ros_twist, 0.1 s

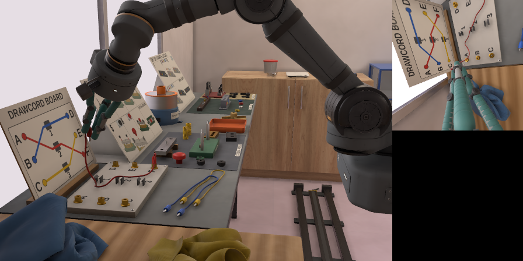R 723 86 202, 49 -33 -80, -82 -49 -30, 15. Base. Camera 297 1024 457, 18 -95 -25, -98 -19 0

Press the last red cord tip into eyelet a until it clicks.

twist: {linear: {x: -0.094, y: 0.009, z: 0.073}, angular: {x: 0.00, y: 0.00, z: 0.00}}
gripper: {position: 0.000}
cmd_vel: {linear: {x: 0.000, y: 0.000}, angular: {z: 0.00}}
